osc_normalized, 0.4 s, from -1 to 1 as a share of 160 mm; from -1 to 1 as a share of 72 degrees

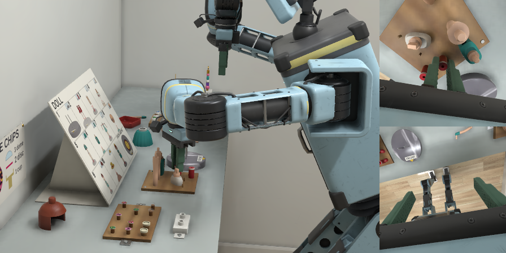R 341 -133 277, 0 0 -100, -1 -100 0, 110. L 446 120 37, 0 0 -100, 57 -82 0, 15. Base. Camera 275 1758 657, 8 -95 -29, -99 -10 4

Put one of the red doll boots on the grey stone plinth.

[0.105, -0.122, 0.025, 0.017, -0.072, 0.083, -1.00, -0.001, -0.028, 0.147, 0.000, 0.000, -0.031, 1.00, 0.000, 0.000, 0.000]
